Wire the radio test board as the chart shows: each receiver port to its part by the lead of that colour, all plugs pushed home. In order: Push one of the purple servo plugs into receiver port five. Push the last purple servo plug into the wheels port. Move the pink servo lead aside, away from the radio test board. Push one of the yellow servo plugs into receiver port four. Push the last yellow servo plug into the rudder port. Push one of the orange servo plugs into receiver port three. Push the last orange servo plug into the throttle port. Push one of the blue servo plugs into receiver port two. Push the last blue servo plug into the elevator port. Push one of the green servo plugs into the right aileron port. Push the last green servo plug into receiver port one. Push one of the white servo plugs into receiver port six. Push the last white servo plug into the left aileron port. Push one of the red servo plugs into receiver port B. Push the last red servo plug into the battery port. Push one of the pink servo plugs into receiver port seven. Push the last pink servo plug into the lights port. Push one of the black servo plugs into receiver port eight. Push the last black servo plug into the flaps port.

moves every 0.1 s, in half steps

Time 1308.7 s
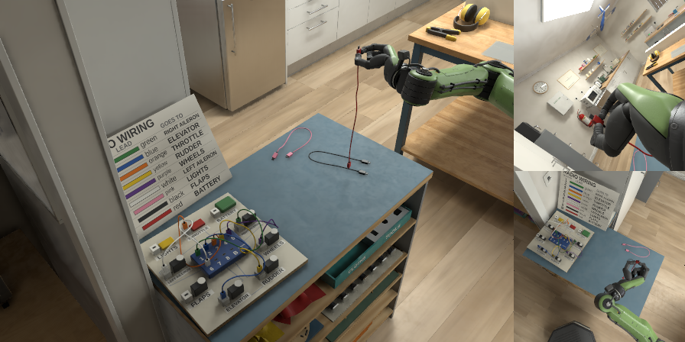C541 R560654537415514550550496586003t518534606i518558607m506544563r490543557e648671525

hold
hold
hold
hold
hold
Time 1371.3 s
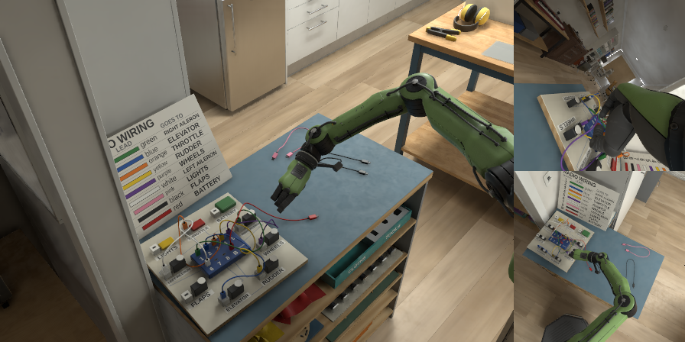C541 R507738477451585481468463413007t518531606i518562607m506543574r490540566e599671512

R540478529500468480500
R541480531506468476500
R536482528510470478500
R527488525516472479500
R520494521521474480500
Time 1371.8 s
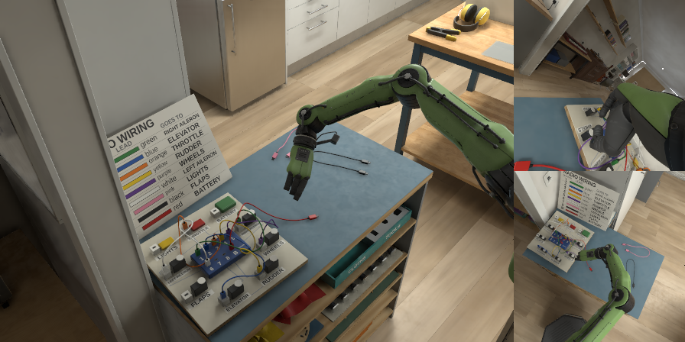C541 R517733485473593474486469406008t517530607i518564608m506543574r490540566e591662508

R514502518524474479500
R511510516525474481500
R509516515523474483500
R518524517518470488500
R524532520511468492500
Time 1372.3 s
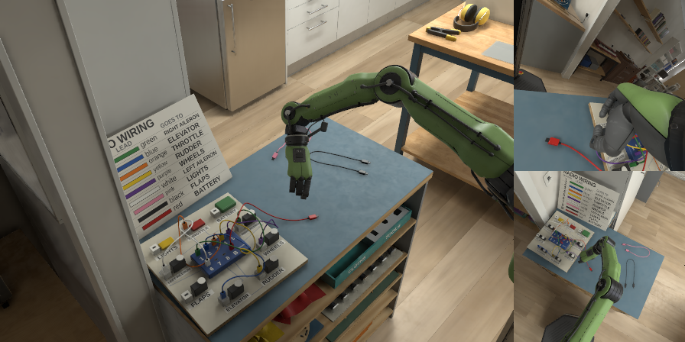C541 R523736491494599490509490401008t517530607i518564608m506543574r490540566e578656498

R526540517506478497500
R523540514502488502500
R514526508
hold
hold
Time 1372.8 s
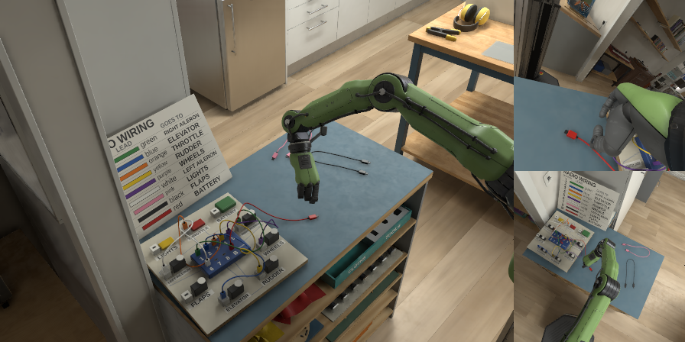C541 R527743494496600492520493402008t517530607i518564608m506543574r490540566e576660497

R500500498
hold
hold
R500500498
R499500496
hold
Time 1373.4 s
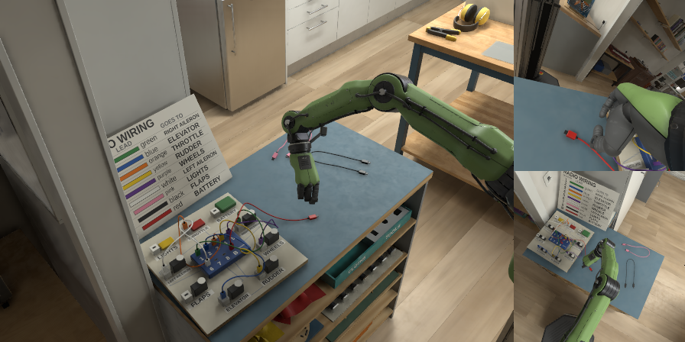C541 R527744493496600492520493402008t517530607i518564608m506543574r490540566e576660497

hold
hold
R500504500e500506500
R500516500e500518500
R500534500e500534500
R500548500e500544500
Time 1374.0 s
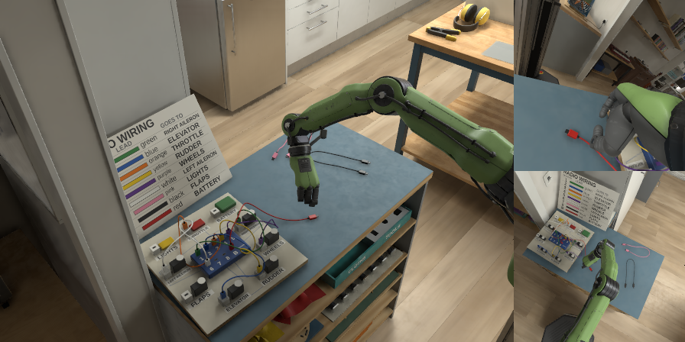C541 R527747493496600492520493402008t517530607i518564608m506543574r490540566e576663497

R500554500e500548500
R500550500e500548500
R500540498e500546500
R498524498e500530500
hold
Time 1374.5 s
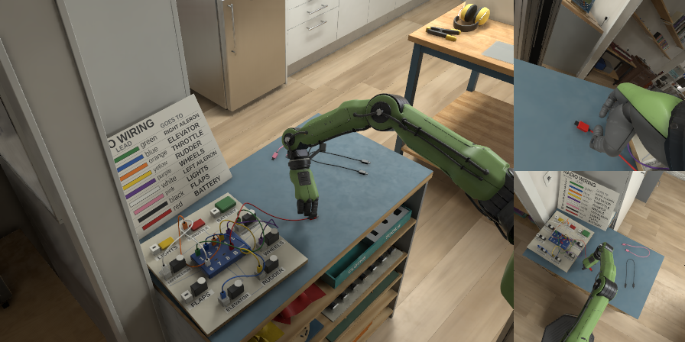C541 R527758493496600492520493402008t517530607i518564608m506543574r490540566e576674497

R500500500
hold
hold
hold
R507512503500494500500
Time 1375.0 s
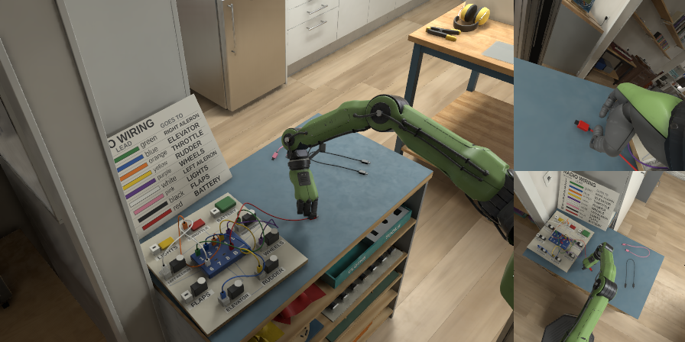C541 R527758493496600492520493402008t517530607i518564608m506543574r490540566e576674497

R513522506500488502500
R515528505502486502500
R513528504502488502500
R509526502504492501500
R502520502505496503500
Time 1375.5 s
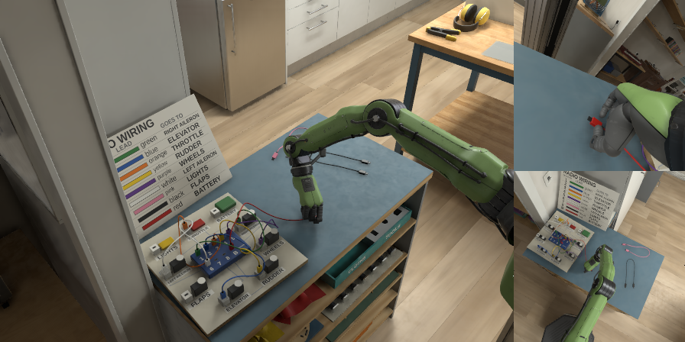C541 R530765494495600494529496404008t517530607i518564608m506543574r490540566e574677496

R500516500
R500512498502500502500
hold
R500504500
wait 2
Rt500505500i500495500
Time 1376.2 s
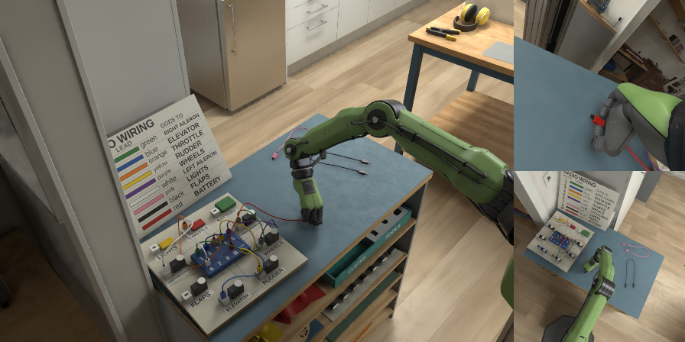C541 R530767494494600495529498404008t517531606i518563608m506543574r490540566e574677496

hold
hold
Rt500499500i500500501
R500500500t500499499i500498499r500500499
R500494500498500498500t501501498i501496498m500500497r500500497
